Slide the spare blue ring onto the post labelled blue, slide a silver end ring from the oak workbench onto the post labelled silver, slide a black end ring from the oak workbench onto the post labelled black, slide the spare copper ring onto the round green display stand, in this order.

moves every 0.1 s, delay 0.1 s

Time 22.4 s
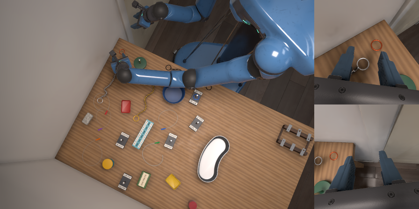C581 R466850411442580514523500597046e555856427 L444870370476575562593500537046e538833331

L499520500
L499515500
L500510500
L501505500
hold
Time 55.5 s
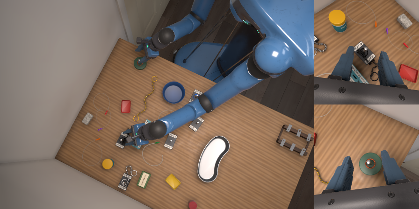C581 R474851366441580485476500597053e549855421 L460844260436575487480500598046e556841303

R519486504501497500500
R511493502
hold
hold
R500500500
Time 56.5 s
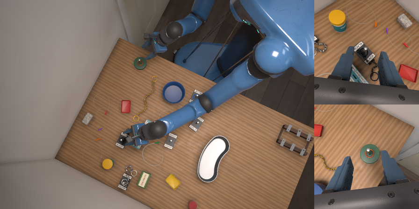C581 R482844368442580484473500596053e550855420 L460844261436575487480500598046e556841303

hold
hold
hold
hold
hold
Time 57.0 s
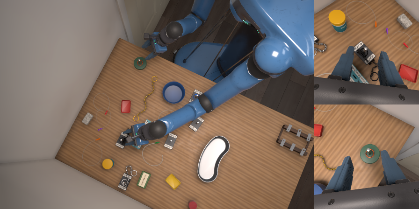C581 R482844367442580484473500596053e550855420 L460844261436575487480500598046e556841303

done
